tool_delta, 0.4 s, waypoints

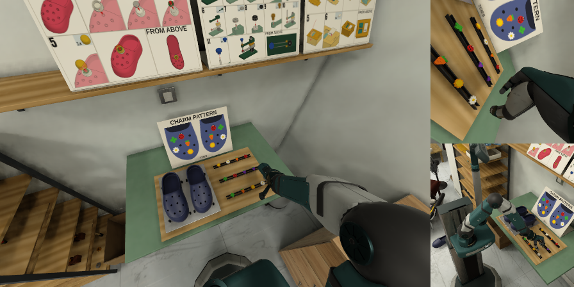R 267 680 352, 40 90 16, -35 -2 94, 21, tips 15 22 124, 15 72 125, 6 44 74. Base. Head 70 50. Camera 1618, 0 77 64, 100 0 0

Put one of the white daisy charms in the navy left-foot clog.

R537498576500499499501t500500500i500500500m500500500 B500500500
